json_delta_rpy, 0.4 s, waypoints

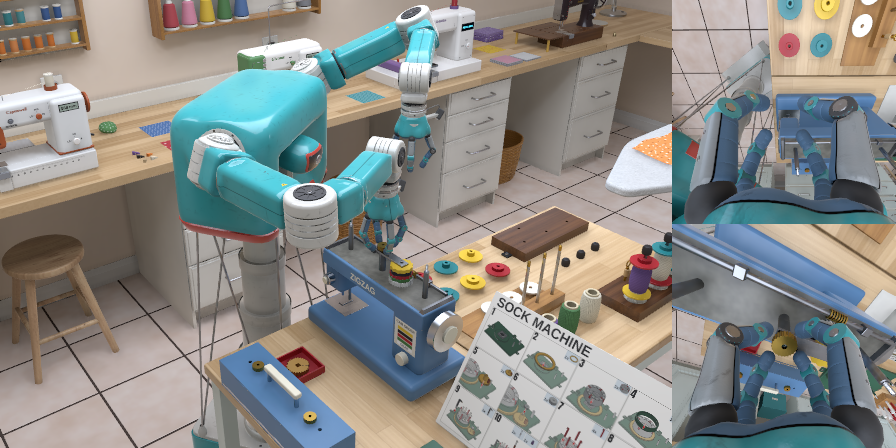R 371 -151 277, 1 0 -100, 59 -81 0, 33, tips 0 -23 123, 23 0 123, 0 23 124, -23 0 123. L 367 107 363, 1 0 -100, 98 19 1, 41, tips 0 27 123, 28 0 124, 0 -27 123, -28 0 123. Base. Camera 702 -1425 1058, -29 83 -49, 95 33 0

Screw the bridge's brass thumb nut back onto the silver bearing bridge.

{"right": {"position": {"x": -0.1, "y": -0.4, "z": -0.2}, "rotation": {"roll": -0.4, "pitch": 0.3, "yaw": 52.7}, "grip": 0.25, "thumb": {"thumb_x": 0.0, "thumb_y": -0.1, "thumb_z": 0.0}, "index": {"index_x": -0.5, "index_y": 0.0, "index_z": 0.3}, "middle": {"middle_x": 0.0, "middle_y": -0.1, "middle_z": 0.0}, "ring": {"ring_x": 0.4, "ring_y": 0.0, "ring_z": 0.0}}, "left": {"position": {"x": 0.2, "y": 0.6, "z": -0.4}, "thumb": {"thumb_x": 0.0, "thumb_y": 0.9, "thumb_z": 0.0}, "index": {"index_x": 0.1, "index_y": 0.0, "index_z": -0.1}, "middle": {"middle_x": 0.0, "middle_y": 0.1, "middle_z": 0.0}, "ring": {"ring_x": -0.1, "ring_y": 0.0, "ring_z": -0.1}}, "base": {"forward": 0.1, "left": 0.0, "turn_left": 0.0}}
